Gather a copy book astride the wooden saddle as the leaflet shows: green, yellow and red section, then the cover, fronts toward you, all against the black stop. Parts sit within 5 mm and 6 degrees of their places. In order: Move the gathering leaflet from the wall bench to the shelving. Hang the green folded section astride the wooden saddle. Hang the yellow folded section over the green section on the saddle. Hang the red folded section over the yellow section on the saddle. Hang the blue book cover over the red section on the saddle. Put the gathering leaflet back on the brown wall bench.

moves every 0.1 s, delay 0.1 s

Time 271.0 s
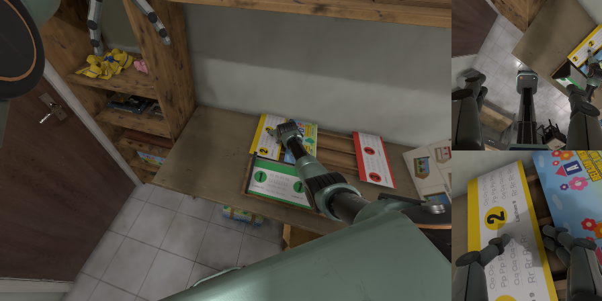C553 R572682411512582556586519453052t500465645i512534646m488534647e570613301 L449545362500600499595500531126t500575645i512426647m488426647e448512286

R498497498504500513500
R501495498504500515500
R502492497505500517500
R503488497506500518500
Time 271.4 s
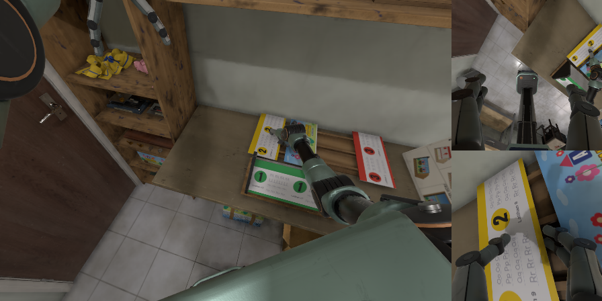C553 R572681412498579561581537454052t500465645i512534646m488534646e575614299 L449545362500600499595500531126t500575645i512426647m488426647e448512287

R503486497506500518500
R503486497505500517500
R502488497505499516500
R501489499505499515500
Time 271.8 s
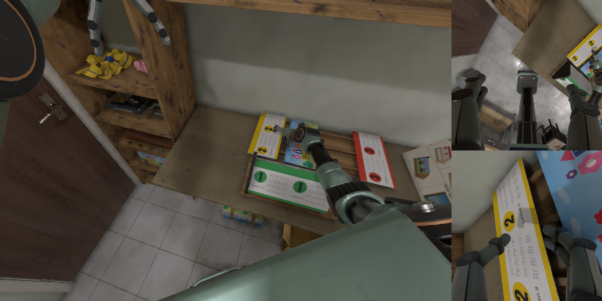C553 R573677411479571567568560458053t500465645i512534646m488534647e584613294 L449545362500600499595500531126t500575645i512426647m488426647e447512286

R499490499505500514500
R498485499504500514500
R498481499504500513500
R497478499504500512500
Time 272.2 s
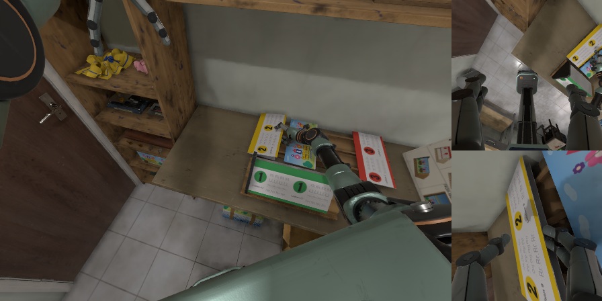C553 R572672411464560571553576462053t500465645i512534646m488534647e588612293 L449545362500600499595500531126t500575645i512426647m488426647e447512286

R495480499503500510500t500504500i500496500m500496500
R493481499503500508500t500511500i500488500m500488500
R492483500502500507500t500512500m500488500
R491486500502500505500t500511500i500488500m500488500
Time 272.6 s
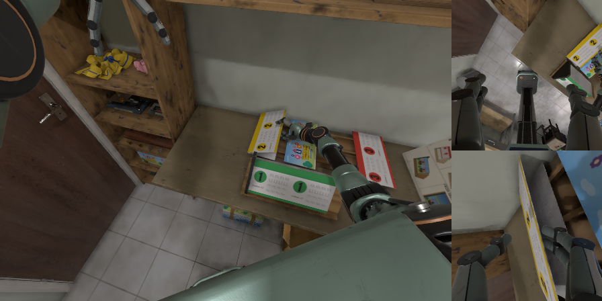C553 R571663412456551574541585466044t500469645i512530646m488530647e592612291 L449545362500600499595500531126t500575645i512426647m488426647e447512286

R490490501501500503500t500511500i500488500m500488500
R491498500t500511500i500489500m500488500
R492504500t500508498i500494498m500493498
R493508499501499499500t500502500i500497500m500497500
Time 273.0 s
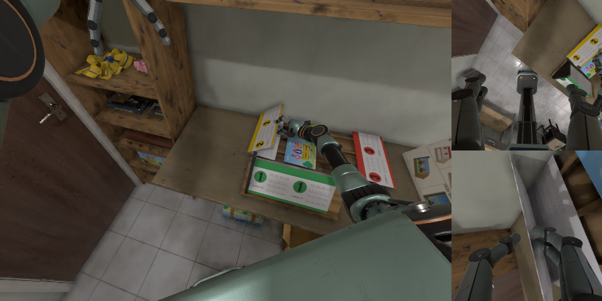C553 R567660412453547575536587467015t500483645i512515647m488516647e591612291 L449545362500600499595500531126t500575645i512426647m488426647e447512286

R493507499503498497500t500505498i500495498m500494498
R494507499503497495500t500516493i500487495m500486495
R496506498503497495500t500501500i500499500m500498500
R498504497503497495500t500506498i500496499m500494498
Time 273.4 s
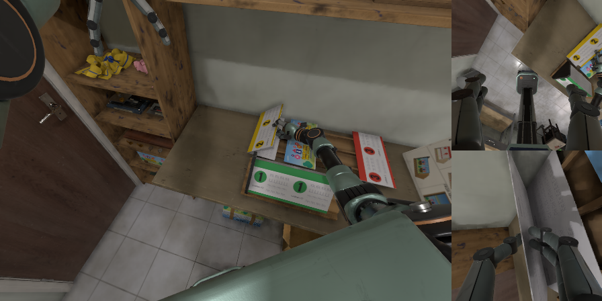C553 R564664413453547575541587471000t500491643i512508644m488509645e588613292 L449545362500600499595500531126t500575645i512426647m488426647e447512286

R499502497503497495500t500509496i500494497m500491496
R499502497503497495500t500507497i500495498m500493497
R500501498504497495500t500506498
R500501498504496495500t500504499i500497500m500495499
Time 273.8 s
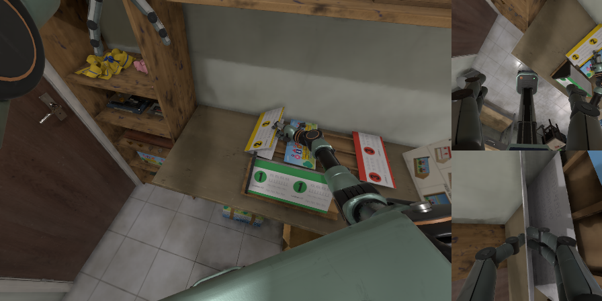C553 R564666412453547575548584477000t500493643i512507644m488508645e587613292 L449545362500600499595500531126t500575645i512426647m488426647e447512286

R500501497503497495500t500502499i500498500m500496499
R499500498502498497500t500501500i500499500m500498500
Rt500499500i500499500m500500499
Rt500499501i500501500m500501500
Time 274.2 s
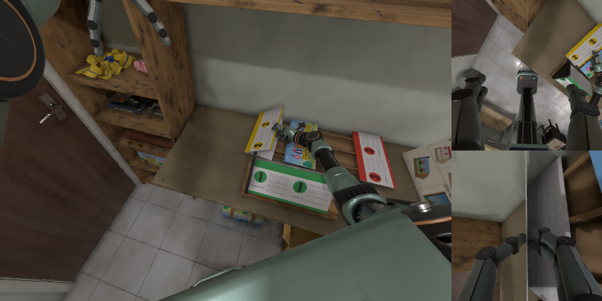C553 R564667412453547575555582483000t500492643i512508645m488507645e587613292 L449545362500600499595500531126t500575645i512426647m488426647e447512286

R500498498t500503499i500497499m500498499
Rt500513494i500489495m500490496
Rt500523486i500480490m500481491
Rt500527482i500477487m500478488
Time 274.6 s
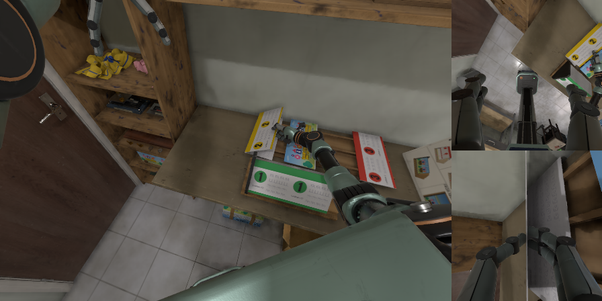C553 R564667412453547575555582483000t500493643i512507645m488506645e587613293 L449545362500600499595500531126t500575645i512426647m488426647e447512286

Rt500526483
hold
hold
R501488498500500501500
R503476497501500502500
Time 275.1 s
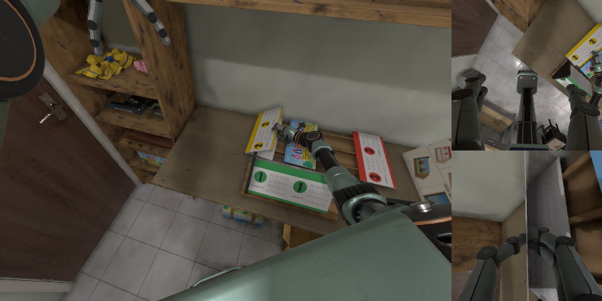C553 R565667412453547575555582483000t500493643i512506645m488506645e587613293 L449545362500600499595500531126t500575645i512426647m488426647e447512286

R505464494502501504500
R508454493502501507500
R511449490502500510500
R512448487503500512500
